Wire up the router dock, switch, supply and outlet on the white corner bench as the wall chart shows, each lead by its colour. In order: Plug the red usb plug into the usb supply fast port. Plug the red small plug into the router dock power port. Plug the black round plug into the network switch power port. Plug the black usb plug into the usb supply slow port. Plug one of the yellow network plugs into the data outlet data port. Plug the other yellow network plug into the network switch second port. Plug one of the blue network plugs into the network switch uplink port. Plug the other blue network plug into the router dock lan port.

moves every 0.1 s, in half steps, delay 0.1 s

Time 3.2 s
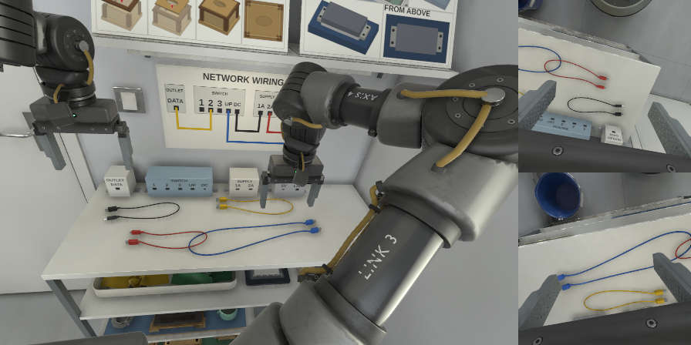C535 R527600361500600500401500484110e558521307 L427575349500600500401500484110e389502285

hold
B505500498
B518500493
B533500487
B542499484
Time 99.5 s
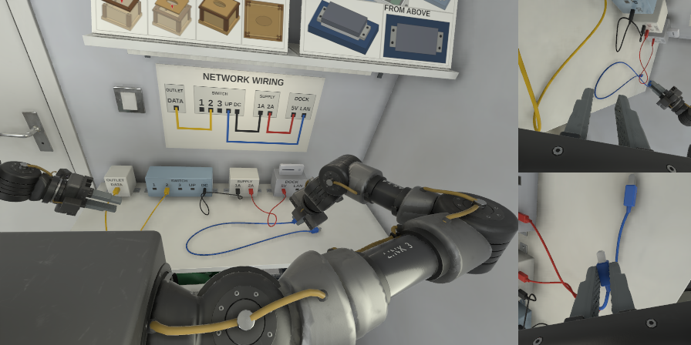C535 R542642390489588545559543431013e589566317 L413630379580552530553415505027e302579329

R364486504531456542500 L556508504502504467500
R365490509530458541500 L558508505502504467500
R365490509529460543500e493516524 L558508505502502467500
R367490508525460545500e482518542 L556508504502502467500
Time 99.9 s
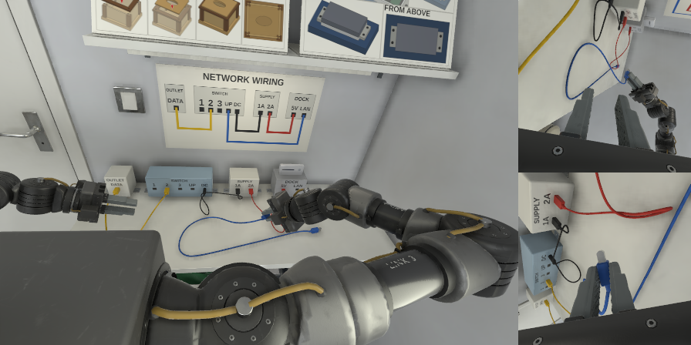C535 R516640390452570553559570460013e591571311 L424632380590533528533406503027e307593331

R369488504522460545500e475520559 L558506502503504468500
R368490502519460546500 L561508504502504470500
R368490502518460547500 L563506505503502472500
R368490502515458548500 L565506505502502477500
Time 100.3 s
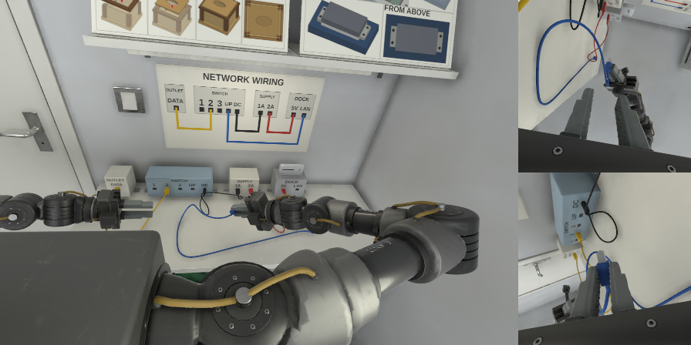C535 R490637391422545544542589485013e587575321 L436633381596512526512401502027e315606332

R374490501512460548500 L563504505502500487500e555536520
R378490499508462547500 L561502507500500493500e553522523
R399492497505468541500 L551502504e542512520
R424492497503476530500 L539502504
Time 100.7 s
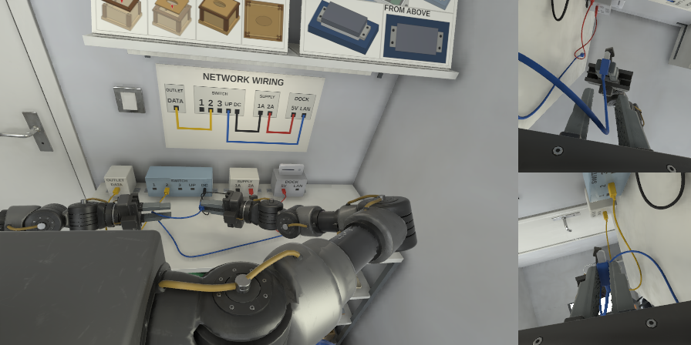C535 R465635391403514522514599499013e574586338 L449634382597503525503400501027e325615336

R460496498503488517500
R484498498 L507498500
L501500498
hold
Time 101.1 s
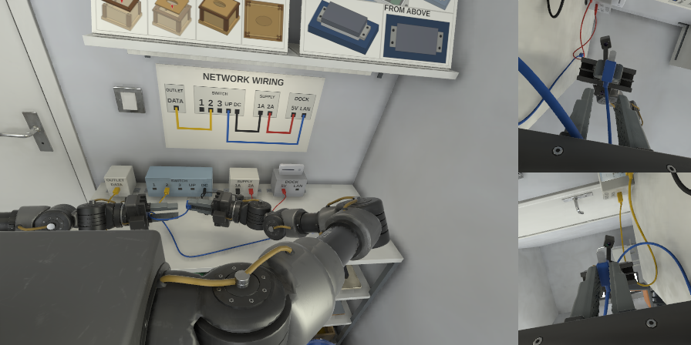C535 R458635391401503514503600501013e567594345 L453634383597503526503400501027e330616338

hold
L513500502500502500500
L526500504
L534500504500502500500
L529502504500502500500
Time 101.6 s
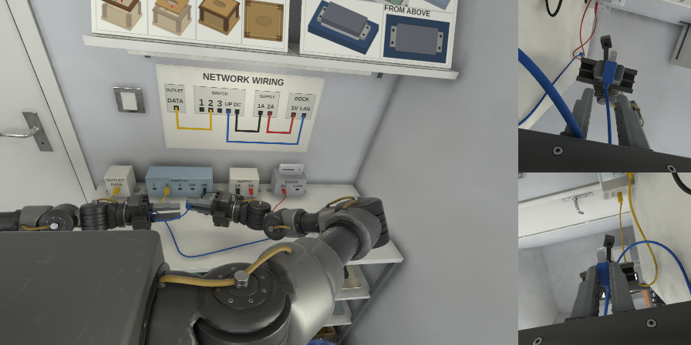C535 R458635391401503514503600501013e567594345 L455634383597503525503400501027e332616339

L522502501
R498498499 L514500500
hold
L504500501
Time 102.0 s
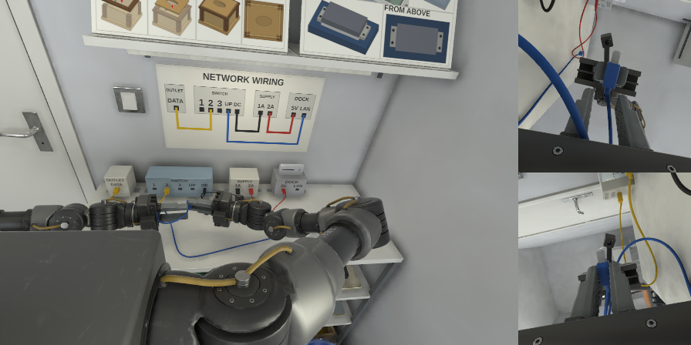C535 R458635391401503514503600501013e567594345 L460635383597503524503400501027e336617340

hold
L500500500
hold
L498498499500500500473
hold
L500500500
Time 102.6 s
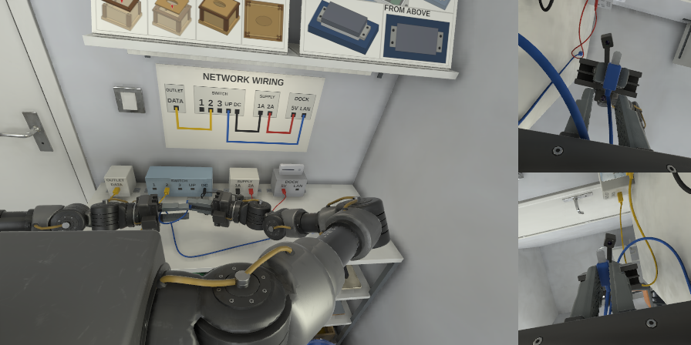C535 R458634391401503514503600501013e567594345 L460635383597503524503400501027e337617341

hold
hold
hold
hold
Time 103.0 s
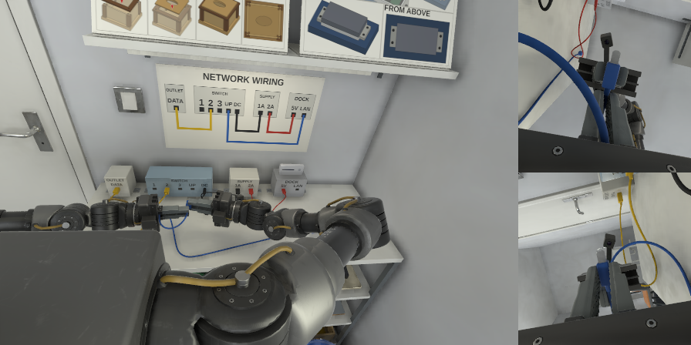C535 R458635391401503514503600501013e567594345 L460635383597503524503400501005e337617341

hold
R500500500500500500520
hold
hold
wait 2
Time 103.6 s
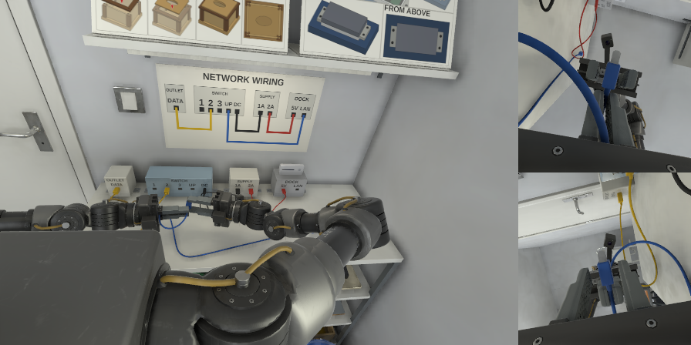C535 R458635391401503514503600501033e567594345 L460635384597503524503400501005e337617341

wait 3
R517498497499500494500 L500500500499500509500
R530496497500502486500 L500500500496500519500
R527492497504504471500e526434491 L503500500496500529500
R511490498506506457500 L504500498496500534500
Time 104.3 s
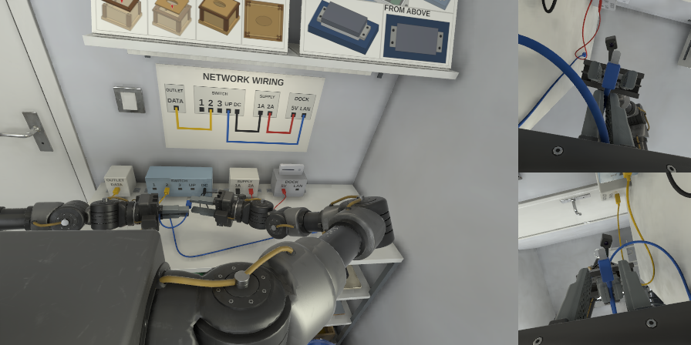C535 R461634391402509515510600501033e570588343 L460635384596511524511401502005e336612343

R502488501507506449500 L503500500497500535500
R499490502508506447500 L497502500497500535500
R499490502511506447500 L500500500496498536500
R502488501511508447500 L500500500496498536500e524418535
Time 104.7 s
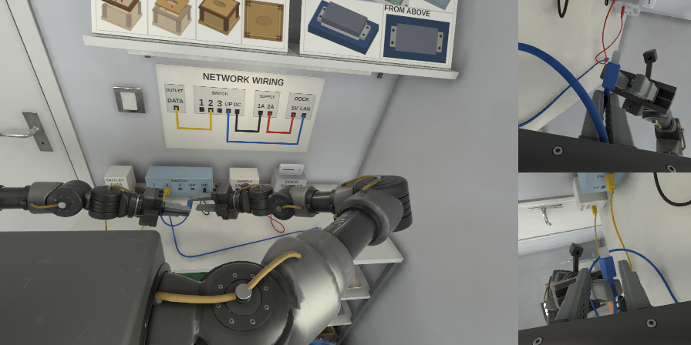C535 R462633391409536520538592504033e571576344 L461635383592531523531405504005e337602348

R502488501511508447500 L500500500496500536500
R503488502512508449500 L497500500497500535500
R500488503511508457500e456426530 L498500499499500529500
R500490503509506467500e460442525 L498500499499500522500
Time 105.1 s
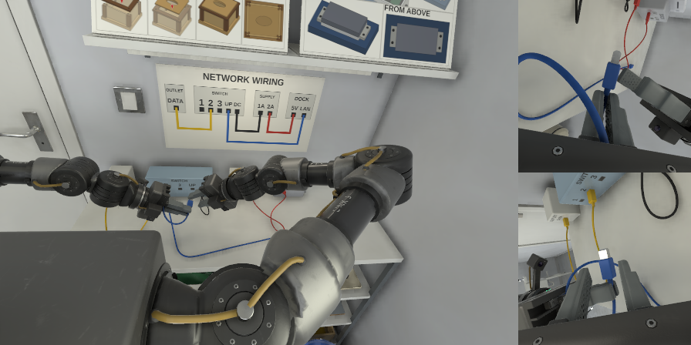C535 R463630391431566530571570509033e564558350 L460635384580555523555417507005e345584355

R502494501e472462515
Re489482505 L500498500499498504500
hold
R498500499500500500500 L500498500500500500500
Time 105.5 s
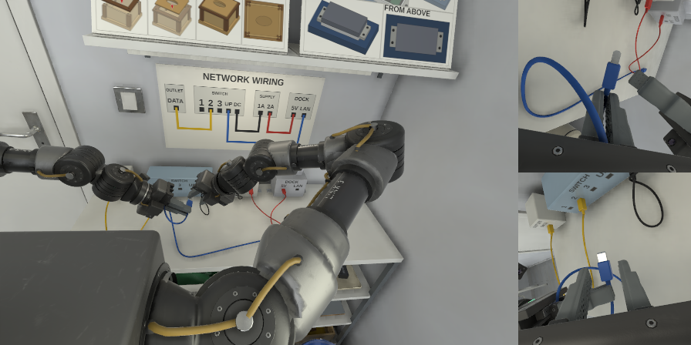C535 R463629391439572533578562509033e561553352 L460635383576561523561421507005e347581356

R498500499
hold
hold
hold
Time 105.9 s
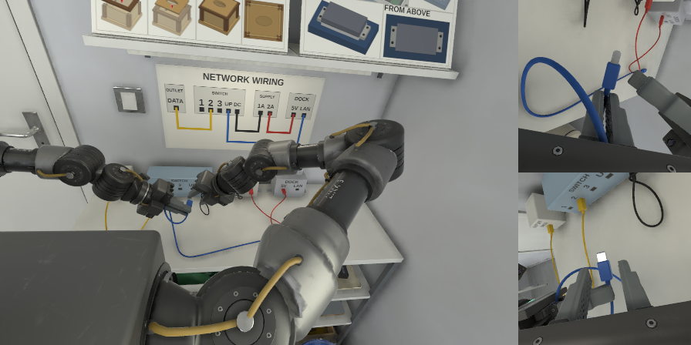C535 R463629391439572533578562509033e560553352 L460635384576561523561421507005e347581356

L502500501
hold
hold
hold
R487514498503500492500
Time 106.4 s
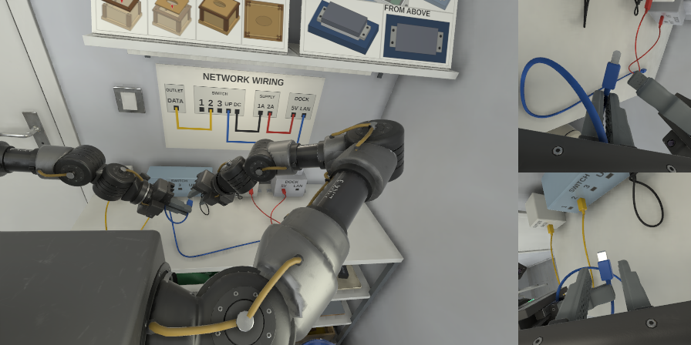C535 R463629391439572533578562509033e560553352 L460635384576561523561421507005e347581356

R475528497505500486500
R472532497504500488500
R478524499502500494500
R491514499
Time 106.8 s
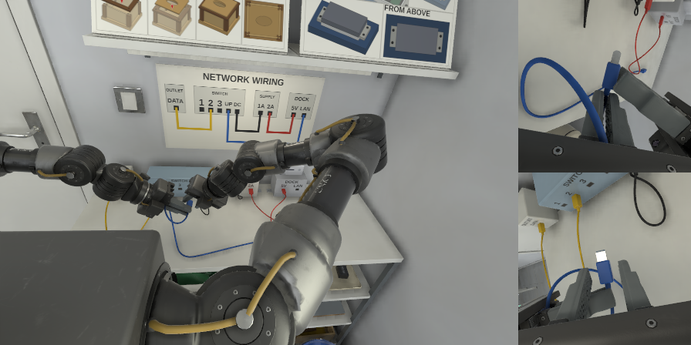C535 R459634391444575535582556511033e554553356 L460635384576561523561421507005e347581356

hold
L501498498
hold
hold
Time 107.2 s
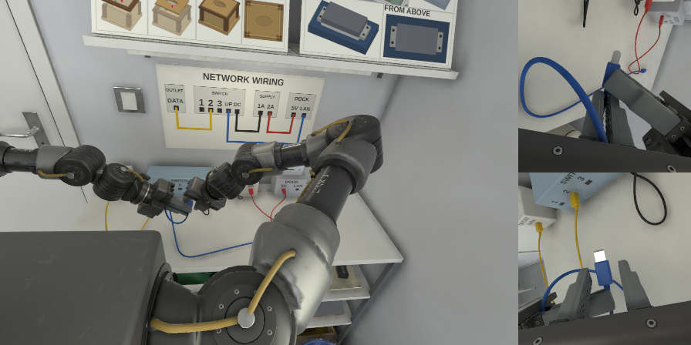C535 R458635391444575535582556511033e553554358 L461635384576561523561421507005e347581356

R500498500500500500467 L500500500
hold
hold
hold
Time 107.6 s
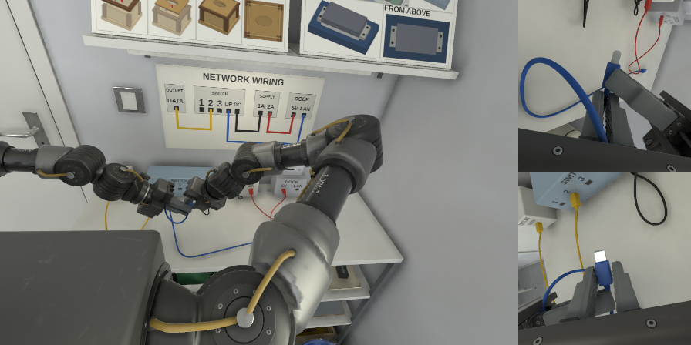C535 R458635391444575535582556511016e553554358 L461635384576561523561421507005e347581356

hold
hold
hold
R500500500
hold
hold
L500498500500500500526
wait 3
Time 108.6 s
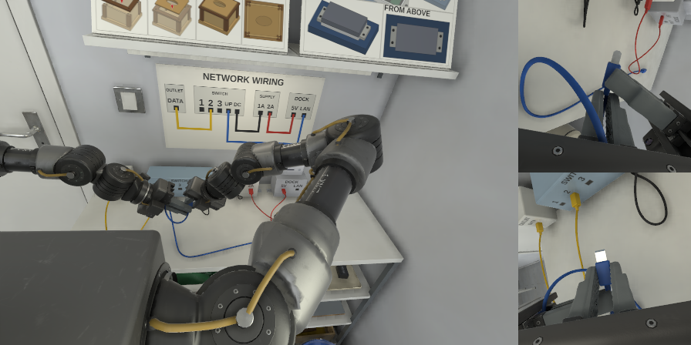C535 R458635391444575535582556511015e553554358 L461635384576561523561421507012e347581356

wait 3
L500500500
hold
hold
L483486496
R498502503501500498500 L464472489
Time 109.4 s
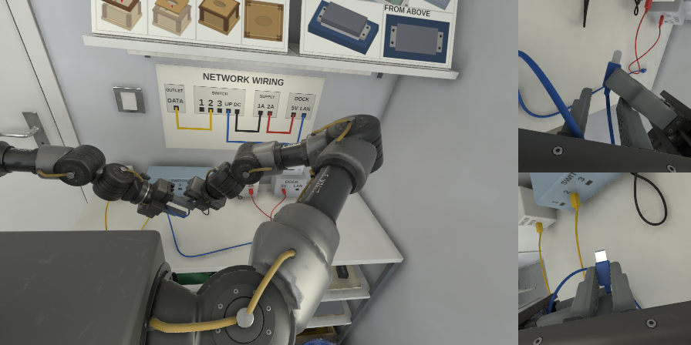C535 R458635391444575535582556511015e553554358 L460635384576561523561421507031e346581356

R494516523500500486500 L438464487500498503500
R487530545501500474500 L419468486503498507500
R479540566502500462500 L398478488502498511500
R478548578503500455500 L383490492501496516500
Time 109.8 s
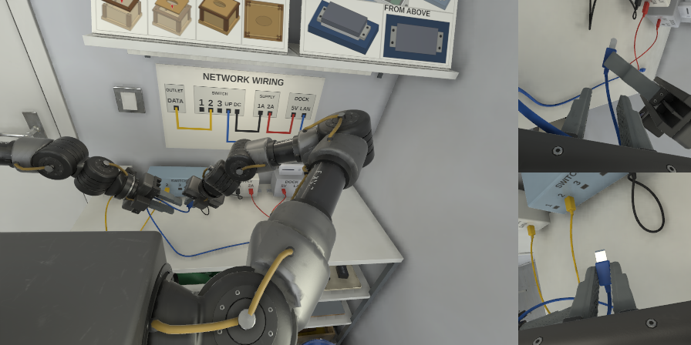C535 R457638395450579535586549511015e546552361 L450629381575562524562422507031e337576354

R479548581504500454500e365500548 L374494494503496517500e417452455
R482544576504502456500e372514538 L375496492504496518500
R487540569506502460500 L374496491503496520500
R492534563507500466500e397524520 L375498492503494520500
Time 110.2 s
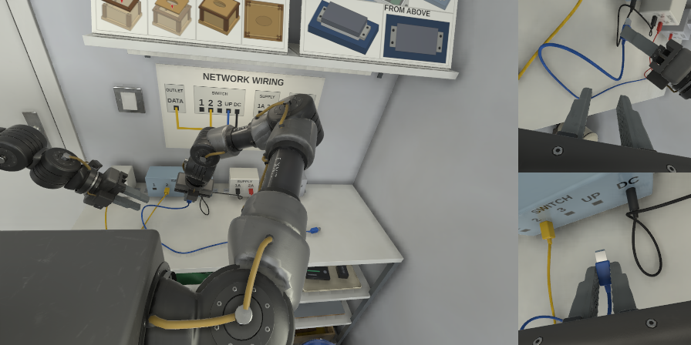C535 R453647411475590537597522512015e521552371 L426627380567569528570429508031e320568345

R495528548505500472500e425530512 L374498494503494520500
R497520535504500481500e447530509 L377498493503494520500
R500512517503500490500 L397496495503496517500
R500502507 L427496495501498513500
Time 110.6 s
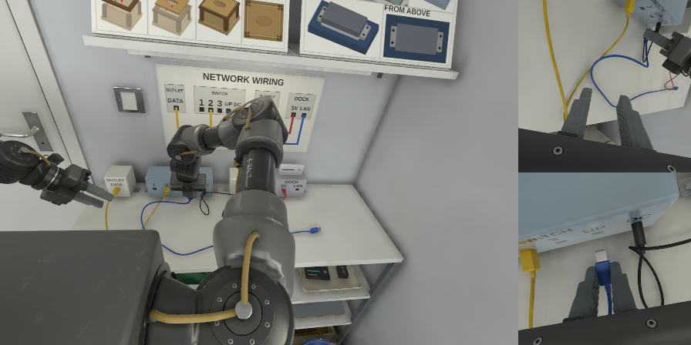C535 R452653421493592540599502512015e505557373 L401627379556576533578438509031e306562333

R502500501501500498500 L460498498
hold
hold
hold
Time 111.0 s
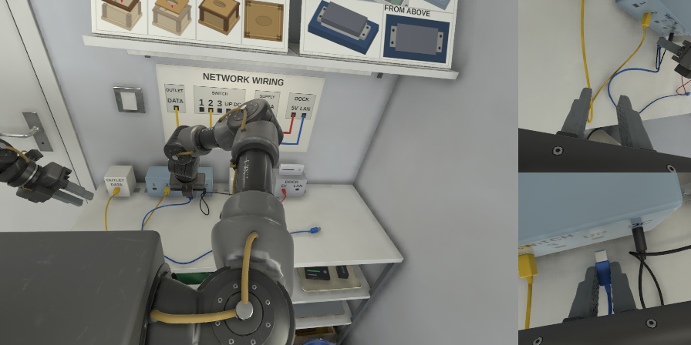C535 R452654422495591540599500513015e503557374 L391626378552579533581442509031e301560327

hold
R500498510
R498498520
R498500523
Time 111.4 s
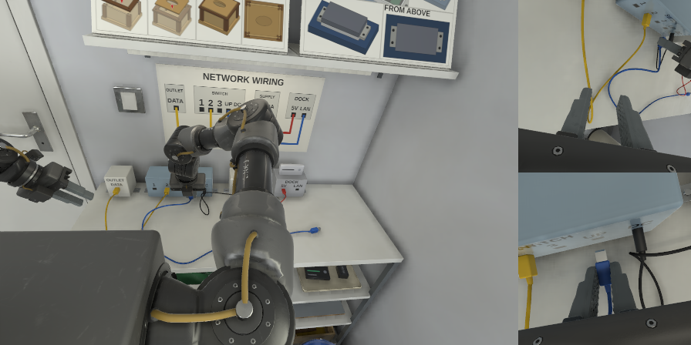C535 R452654422495591540599500513015e503557374 L391626378552579533581443510031e301560327

R498500516
R499500512
R499498509
hold
